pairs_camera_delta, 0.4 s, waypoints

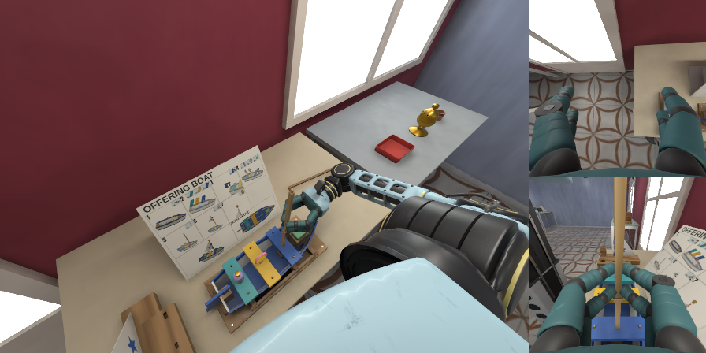R 64 129 571, -79 57 -24, -61 -62 49, 3, tips 19 -8 131, 19 11 131, -19 10 131, -19 -9 131. L -568 214 160, -37 36 86, 78 -38 50, 112, tips 19 66 131, 19 -66 131, -19 -66 131, -19 66 131. Base. Camera 757, 0 -65 -76

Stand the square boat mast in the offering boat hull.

R: position x=+0 y=+15 z=+17 rotation rx=+0.0 ry=+0.4 rz=-0.3 grip=-3 thumb thumb_x=+0 thumb_y=+22 thumb_z=-12 index index_x=+0 index_y=-37 index_z=-28 middle middle_x=-1 middle_y=-38 middle_z=-29 ring ring_x=-1 ring_y=+34 ring_z=-25 | L: position x=+0 y=+0 z=+0 | base forward=+0 left=+0 turn_left=+0.0
